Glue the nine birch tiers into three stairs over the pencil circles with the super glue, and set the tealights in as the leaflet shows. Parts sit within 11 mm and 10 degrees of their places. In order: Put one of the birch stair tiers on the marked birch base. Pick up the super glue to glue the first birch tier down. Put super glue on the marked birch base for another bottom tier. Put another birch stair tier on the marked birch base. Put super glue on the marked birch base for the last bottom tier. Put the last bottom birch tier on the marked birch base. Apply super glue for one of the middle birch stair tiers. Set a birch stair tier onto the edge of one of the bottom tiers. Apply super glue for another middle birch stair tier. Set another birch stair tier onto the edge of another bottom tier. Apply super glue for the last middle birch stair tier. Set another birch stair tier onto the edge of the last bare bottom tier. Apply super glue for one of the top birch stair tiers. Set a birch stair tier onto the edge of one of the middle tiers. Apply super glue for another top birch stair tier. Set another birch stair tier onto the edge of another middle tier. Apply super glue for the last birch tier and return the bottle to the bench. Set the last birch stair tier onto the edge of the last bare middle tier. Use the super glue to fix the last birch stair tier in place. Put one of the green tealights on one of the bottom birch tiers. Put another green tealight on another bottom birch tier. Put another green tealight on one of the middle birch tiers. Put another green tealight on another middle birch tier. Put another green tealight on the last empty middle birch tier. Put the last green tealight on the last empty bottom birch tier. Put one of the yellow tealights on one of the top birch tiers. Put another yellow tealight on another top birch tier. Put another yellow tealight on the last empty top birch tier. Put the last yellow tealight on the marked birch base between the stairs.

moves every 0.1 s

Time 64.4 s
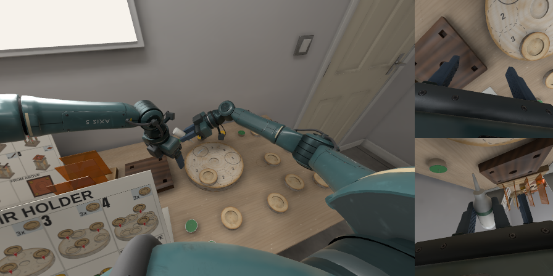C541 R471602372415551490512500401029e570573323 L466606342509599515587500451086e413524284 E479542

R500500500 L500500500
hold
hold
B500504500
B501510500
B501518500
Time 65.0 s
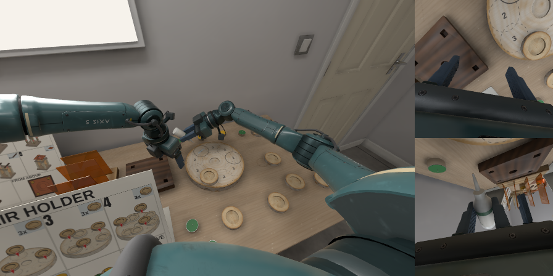C541 R471602372415551490512500401029e570573323 L465606342508599515587500451086e412524284 E479542

B501524500
B501529500
B502533500
B502535500
B502534500
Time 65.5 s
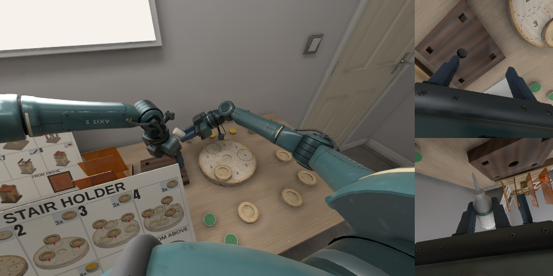C541 R471602372415551490512500401029e568573323 L466606342509599515587500451086e411524283 E479542

B502532500
B502529499
B501524499
B501518500
B501511500
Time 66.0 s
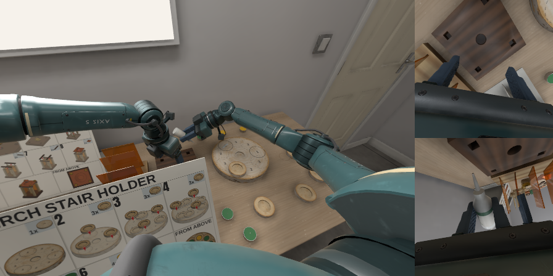C541 R471602372415551490512500401029e570573324 L466606342509598515587500451086e413524284 E479542

hold
hold
hold
hold
hold
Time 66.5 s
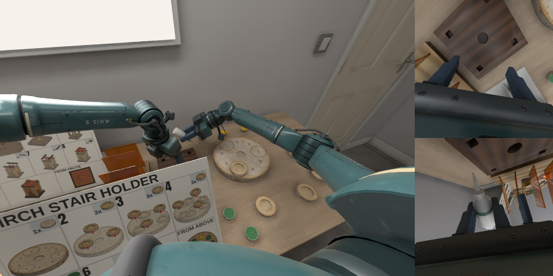C541 R471602372415551490512500401029e570573323 L466606342509599515587500451086e413524284 E479542

E503499
E519497
E546493
E578488
E609484
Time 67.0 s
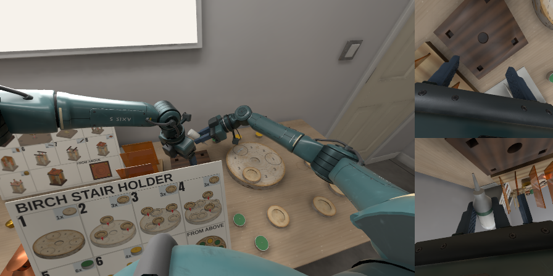C540 R493603375414551503497500400029e583573312 L483606346511599513579500439086e421525296 E488540

E635480
E652478
E658477
E654477
E640479
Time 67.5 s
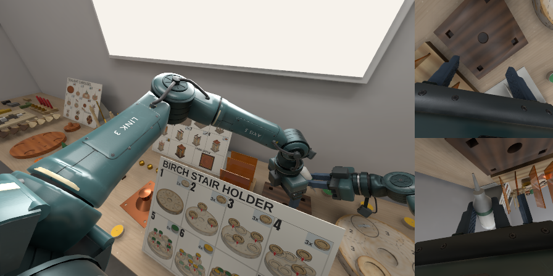C533 R595605339440551562428500430029e616575230 L568609325517599502514500401086e489527331 E532534

E616483
E584488
E549493
hold
hold
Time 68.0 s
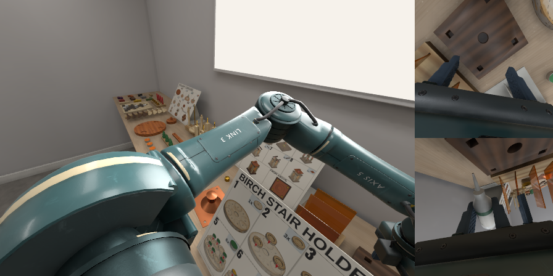C530 R632606288471551581406500467029e606577181 L602610287516599495471500404086e533528326 E557530

hold
hold
hold
hold
L500483500
L500465500
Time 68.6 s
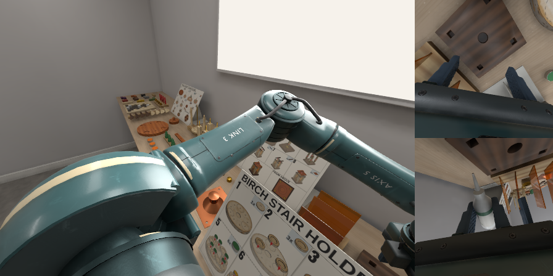C530 R633607286473551581405500468029e605577179 L603608285516599494470500405086e534527326 E557530

L500451500
L498447502500500500506
L494446510501497501500
L489451520501494502500
L482466533502490502500
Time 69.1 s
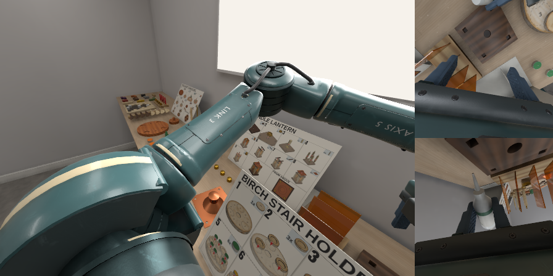C530 R633607286473551581405500468029e606577180 L600579291516599496475500403092e527514328 E557530

L475482544503486502500e470483520
L471493551504484502500
L471498552504484502500
L472501552504484502500
L471501552504484502500
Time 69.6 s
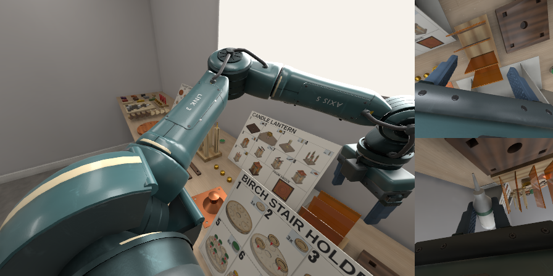C530 R633607286473551581405500468029e605577179 L584576317512599507504507400092e510509339 E557530

L471500553504484501500
L471500552504484501500e467498514
L471499552504484500500e467498512
L471499551505484500500
L470500552505484500500
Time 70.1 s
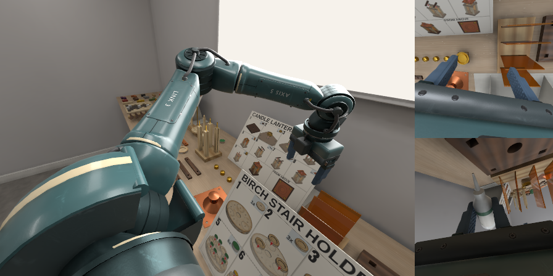C530 R633606286473551581405500468029e606577179 L568576344508598517532514406092e493509347 E557530

L470500551505484499500
L470500550505485499500e469513511
L469499549505485499500e469515510
L467499548505484498500e469517509
L466499548506484498500e469519508
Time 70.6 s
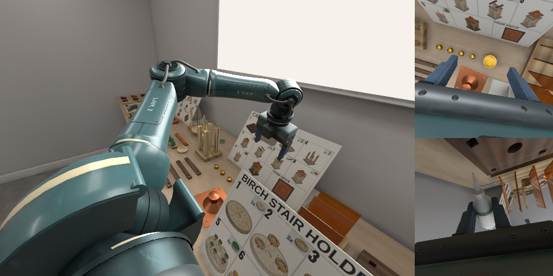C530 R633606286473551581405500468029e605577179 L551576370505596527558520421092e475516352 E557530

L464500547506485498500e468517505
L462500546505485497500e469513502
L461499544505485497500e469512500
L460499543506485497500e469519500
L459500542506485496500
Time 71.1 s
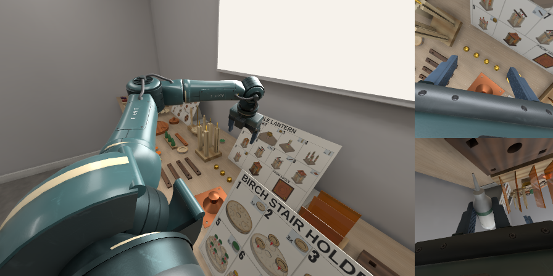C530 R633607286473551581405500468029e605577180 L530576394501593537578523442092e459525354 E557530

L457500542506485496500
L457499540506486496500
L456499539506486496500
L456499539506486495500
L456499538506487495500
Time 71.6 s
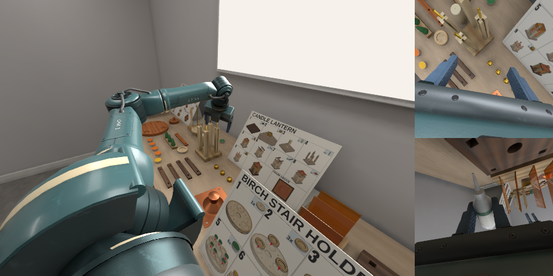C530 R633607286473551581405500468029e606577179 L507576414497589546592520466092e445534351 E557530

L455498538507487495500
L455499538507486495500
L455499539507486494500
L456499539506487494500
L455499539507487494500
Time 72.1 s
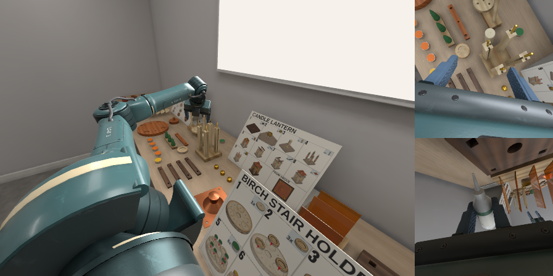C530 R633607286473551581405500468029e606577179 L483575434494583555599513491092e437539348 E557530

L455499538507488493500
L455502538507488493500
L458508536507488493500
L466523530506490494500
L475539523504493496500
